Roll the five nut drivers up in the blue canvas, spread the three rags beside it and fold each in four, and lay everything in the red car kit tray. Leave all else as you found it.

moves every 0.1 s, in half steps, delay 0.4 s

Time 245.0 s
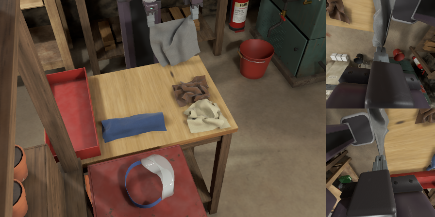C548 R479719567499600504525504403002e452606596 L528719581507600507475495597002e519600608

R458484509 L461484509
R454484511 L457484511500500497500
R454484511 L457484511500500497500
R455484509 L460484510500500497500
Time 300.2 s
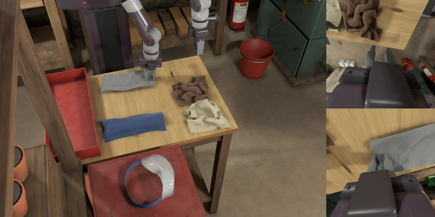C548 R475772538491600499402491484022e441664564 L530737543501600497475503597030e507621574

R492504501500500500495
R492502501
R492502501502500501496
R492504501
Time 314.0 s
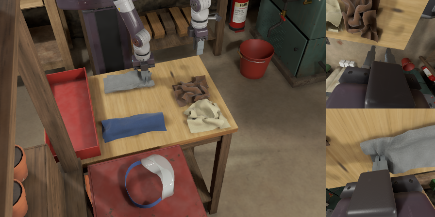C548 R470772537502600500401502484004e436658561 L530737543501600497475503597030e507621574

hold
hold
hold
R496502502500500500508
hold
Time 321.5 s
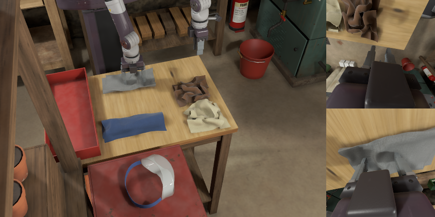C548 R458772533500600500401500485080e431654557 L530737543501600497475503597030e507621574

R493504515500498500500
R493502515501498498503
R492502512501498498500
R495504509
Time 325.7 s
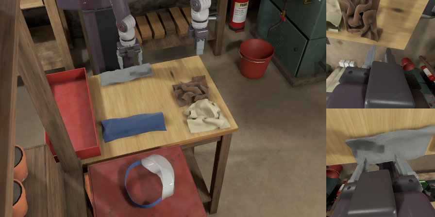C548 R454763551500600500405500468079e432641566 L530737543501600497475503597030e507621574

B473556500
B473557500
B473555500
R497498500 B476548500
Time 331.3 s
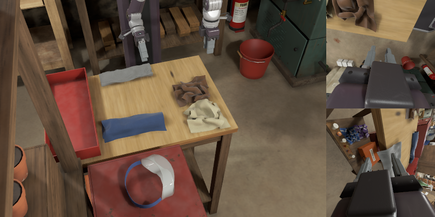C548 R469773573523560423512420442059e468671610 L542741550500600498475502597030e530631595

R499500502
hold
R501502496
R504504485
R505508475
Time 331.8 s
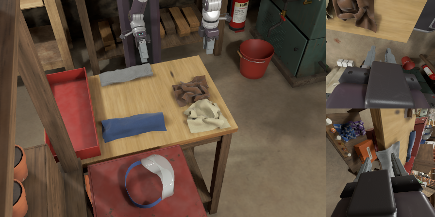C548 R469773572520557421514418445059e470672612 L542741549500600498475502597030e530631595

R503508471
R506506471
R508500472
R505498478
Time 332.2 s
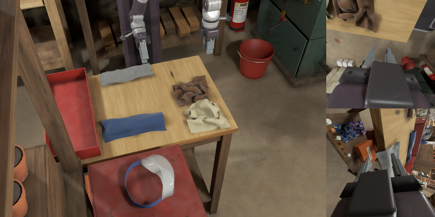C548 R470773570520557420514418445059e469673610 L542741549500600498475502597030e530631595

R504496483
R502494488500500500492
R500492497
R497490503500500500492
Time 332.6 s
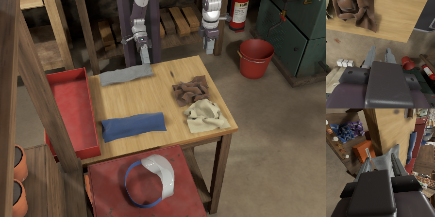C548 R471775564520557420514418445059e467674605 L542741549500600498475502597030e530631595

R498488506
R498488506500500500492
R498488506
R498488506498500499492
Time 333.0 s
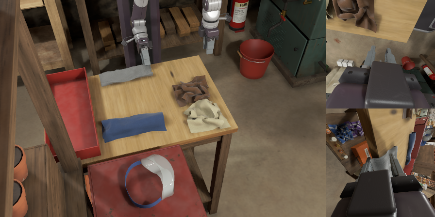C548 R472774561520557421514418445051e466673603 L542741549500600498475502597030e530631595

R498492506
R496496507500500500492
R496498507
R498500506500500500492
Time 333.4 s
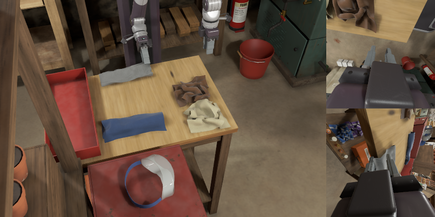C548 R472772562520557421514418444034e467670604 L542741549500600498475502597030e530631595

R499502504
R499502504500500500494
hold
hold
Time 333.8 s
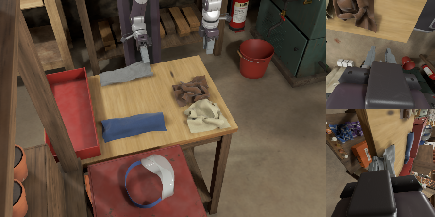C548 R471771563520557421514418445018e467670605 L542741549500600498475502597030e530631595

hold
R499498502500500500495
R497494500501504496500
R493486499502508488500
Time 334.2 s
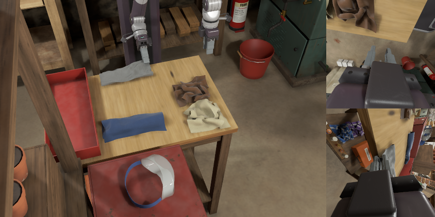C548 R471771564520557421514418445012e467670605 L542741549500600498475502597030e530631595

R488478498500512482500
R487472497501516474500
R484470497502518473500
R484470497503520471500
R484474497502518473500
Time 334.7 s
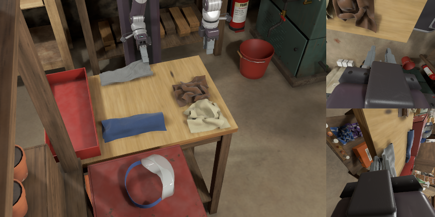C548 R470770563520557420507418443012e467669605 L542741549500600498475502597030e530631595

R483476496501516474500
R480476496499516473500
R481478497500516472500
R481478497502516473500
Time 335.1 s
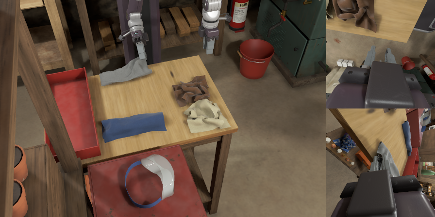C548 R467764563521554419483420442012e464665604 L542741549500600498475502597030e530631595

R480478496502516473500
R478480495499516473500
R478482495500516472500
R479484498502516473500
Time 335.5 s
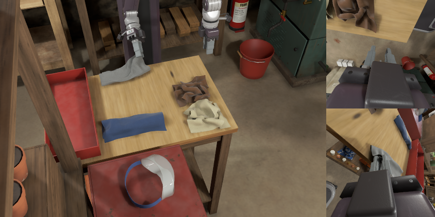C548 R463759562522551417460427445012e460662602 L542741549500600498475502597030e530631595

R477486496502516473492
R477488496503514471500
R477488496505514470496
R477488496505516470497
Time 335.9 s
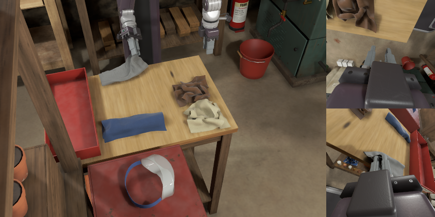C548 R459755560522547415440438450011e456661601 L542741549500600498475502597030e530631595

R475488495503516469500
R475490495503516469500
R475490495506516468500e472502477
R475490495506516468500e474500472
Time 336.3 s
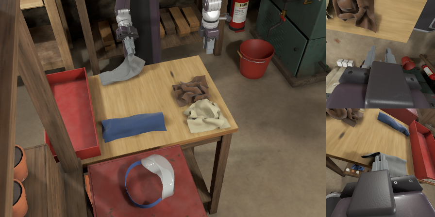C548 R454753559522545414423454456003e451660598 L542741549500600498475502597030e530631595

R474492496506516468500e468502476 Le498500499
R474496496505514470500
R477496496506514471500
R477498496506514471500
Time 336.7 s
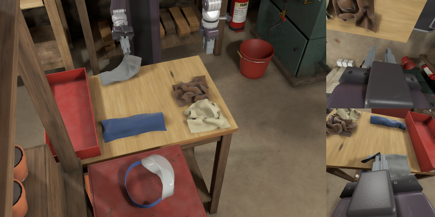C548 R449750558522543413410475465003e445659595 L542741549500600498475502597030e530631594

R477500496508514472500
R477502496508514472500
R477502496508514472500
R477504496510514472500
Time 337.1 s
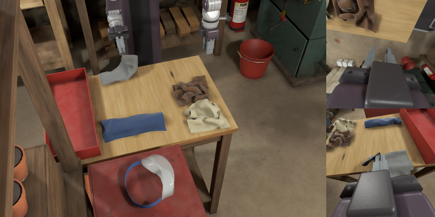C548 R444750557523542412403498474003e438660591 L542741549500600498475502597030e530631594

R477508496510514472500
R480508496509514474500
R480508496509514474500
R480508496509514474500
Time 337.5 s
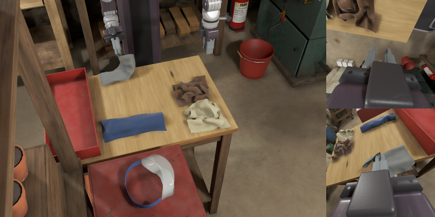C548 R439751555522543412403519485003e430660588 L542741549500600498475502597030e530631594

R480508496509514477500
R483508499508512481500
R486508498507510482500
R490506499506508487500
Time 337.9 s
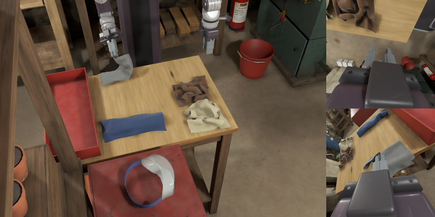C548 R434753554522545413408539496003e423661587 L542741549500600498475502597030e530631594

R492504501505506491500
R494502500502504494500
hold
hold
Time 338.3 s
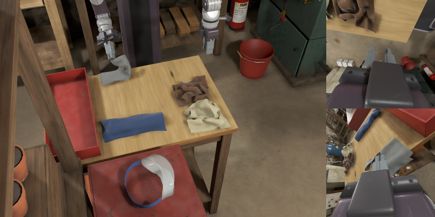C548 R431755553522547414415552506003e418661586 L541741549500600498475502597030e530631594

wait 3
R502498501
hold
R500498503
hold
hold
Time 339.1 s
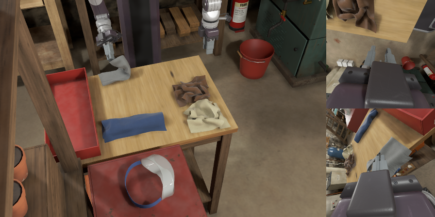C548 R430755553521547415416554509003e416662586 L541741549500600498475502597030e530631594

L489496501500496500500
L477494499500490503500
L467492496499484507500
L463492497498480509503
L457492498499478510500
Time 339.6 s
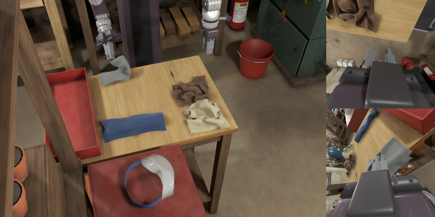C548 R430755553521547415416554509003e417662586 L541741549500600498475502597030e530631594

L453492497499478510504
L449492496500476513500
L444490498501472514500
L443490496501470514500
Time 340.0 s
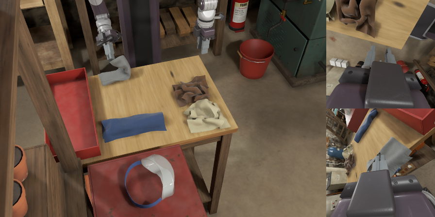C548 R430755553521547415416554509003e417662586 L534739548496600497463501593033e527630594

L442492498501472514500
L439492498503470515503
L439492498503470515500
L439492498504470517500
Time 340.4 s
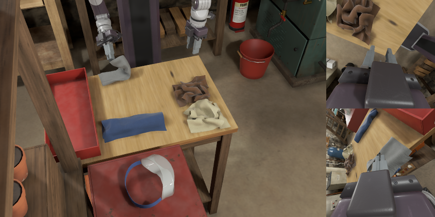C548 R430755553521547415416554509003e417662586 L523738547488599496446497584034e523629594

L440494499504470517500
L442494501504472517500
L443494502504472517500
L448496500504474517503
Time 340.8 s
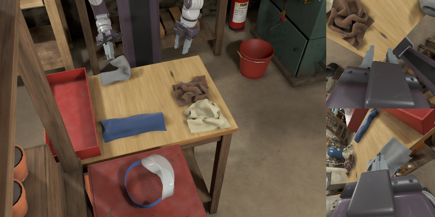C548 R430755553521547415416554509003e417662586 L510737546478597494429488570037e518628594

L451498503504476517500
L452500504507476516500
L451500506507476516500
L450504510506476518500
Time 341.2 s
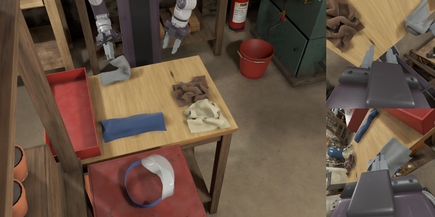C548 R430755553521547415416554509003e417662586 L497736546469595492418477552038e514628594

L446506514507474519500
L446508514509474521500
L445510516509476521500
L446512517510476522500
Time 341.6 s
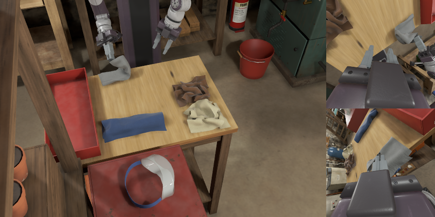C548 R430755553521547415416554509003e417662586 L486736546459591490413465535040e511629594

L448512519510476522503
L449514520512478520500
L449514520512480520500
L453514518510480519500
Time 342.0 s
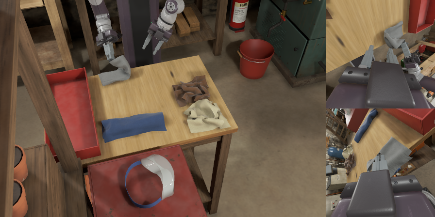C548 R430755553521547415416554509003e417662586 L474739549449585487414451516040e507631593

L460512516509482518500
L465510517508486515500
L471508515508488512500
L477506512507492511500
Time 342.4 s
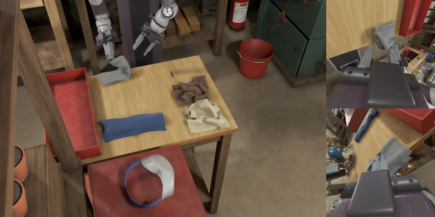C548 R430755553521547415416554509003e417662586 L463742552439578485421438497043e503635592

L484506510504494508500
L492502506502496504500
hold
hold
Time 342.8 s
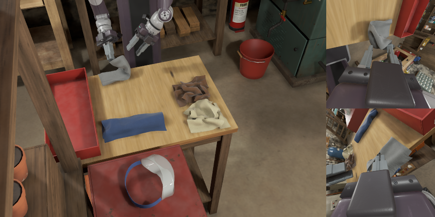C548 R430755553521547415416554509003e417662586 L455745555433573483429431485043e499639592

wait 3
L505498504
hold
hold
L502500501
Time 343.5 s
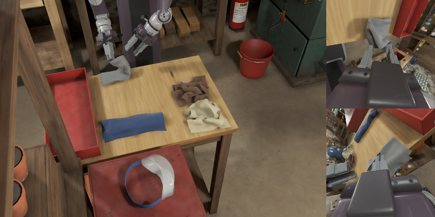C548 R430755553521547415416554509003e417662586 L454745556432571482431430482043e498641592

hold
L499500502
L486514501
L473532501500500500496
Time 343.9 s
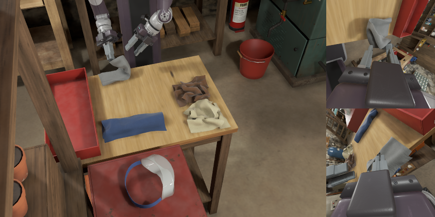C548 R430755553521547415416554509003e417662586 L454745556432571482431430482043e498641592

L462544499
L459546496
L466538497
L474526499
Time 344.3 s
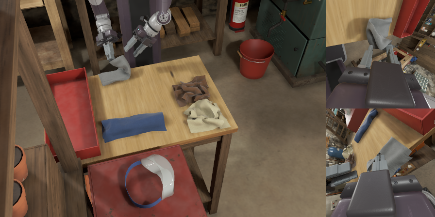C548 R430755553521547415416554509003e417662586 L452748556432571483431430482040e497642591

L487512500
hold
hold
L502498504500500500492
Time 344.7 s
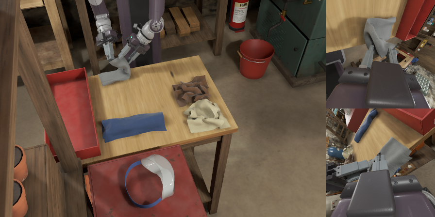C548 R430755553521548415416554509003e417662586 L444757555432571483431430482039e491652590

hold
L500498503499500502492
hold
L502498501500500500495
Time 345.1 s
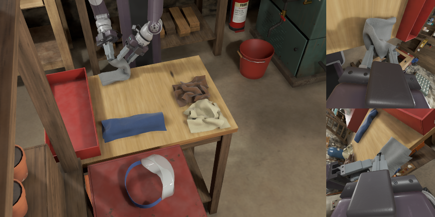C548 R430755553521547415416554509003e417662586 L443758555432571483431430482035e490654591

hold
hold
hold
L502498504500500500492
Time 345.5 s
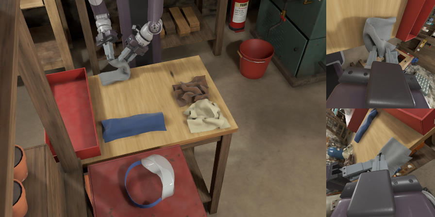C548 R430755553521547415416554509003e417662586 L443758555432571482431429482018e490654591

hold
L502498501500500500496
hold
L502498501499500502497
hold
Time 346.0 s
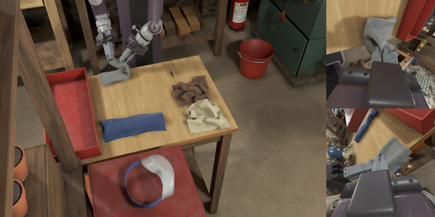C548 R430755553521547415416554509003e417662586 L443758555432571483431430482011e490654591

L500498503500500500500
hold
hold
hold
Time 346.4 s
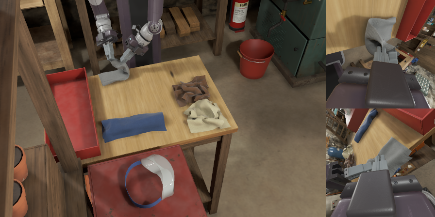C548 R430755553522547415416554509003e417662586 L443758555432571483431429482002e490654590

L503490497503496500500
R502498501501500498500 L505482488507490498500
L504478483511486496500
R500500503501502496500 L502474479514482496500
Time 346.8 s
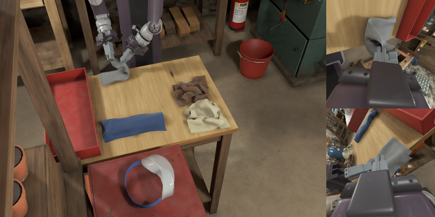C548 R430755553522547415416554509003e417662586 L443758555432571483431429482002e490654591

R497500503 L501474474514480496500
R499500502503502497500 L501476474515478494500
R499500502503502497500 L501482477515476494500
R499500502501504496500 L501486477515474494500
